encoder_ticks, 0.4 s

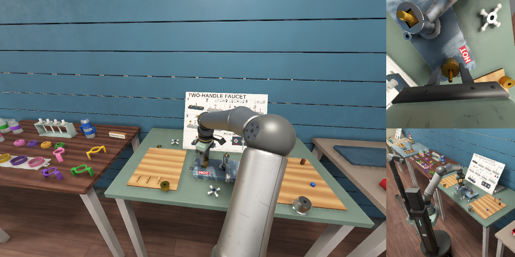R joints -104 -32 -128 96 -27 66 142, 439 -325 73, -2 0 -100, -36 93 1, 42. Torso joints 376. Base. Camera 3 94 594, 68 -54 -49, -62 -79 0
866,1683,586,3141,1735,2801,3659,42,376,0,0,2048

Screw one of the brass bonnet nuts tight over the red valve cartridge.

867,1678,588,3136,1740,2807,3656,57,376,0,0,2048
